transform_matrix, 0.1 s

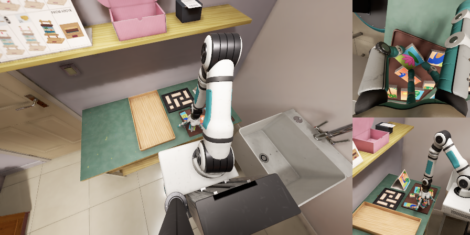R 375 -75 73, 0 0 -100, 87 -49 1, 55, tips 0 -35 147, 110 -36 132, 20 29 147, -21 29 146, -109 -35 133. Base. Camera 6 168 938, 48 -14 -87, -27 -96 0
matrix: 0.485 0.874 0.005 0.375 0.874 -0.485 -0.003 -0.075 0.000 0.005 -1.000 0.073; gripper: 0.055; thumb: 0.000 -0.035 0.147; index: 0.110 -0.036 0.132; middle: 0.020 0.029 0.147; ring: -0.021 0.029 0.146; little: -0.109 -0.035 0.133
base: 0.000 0.000 0.000

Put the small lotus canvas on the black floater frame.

matrix: 0.251 0.968 0.004 0.405 0.968 -0.251 -0.002 -0.062 -0.001 0.004 -1.000 0.095; gripper: 0.040; thumb: 0.000 -0.033 0.146; middle: 0.020 0.026 0.146; ring: -0.020 0.028 0.147; little: -0.110 -0.035 0.132
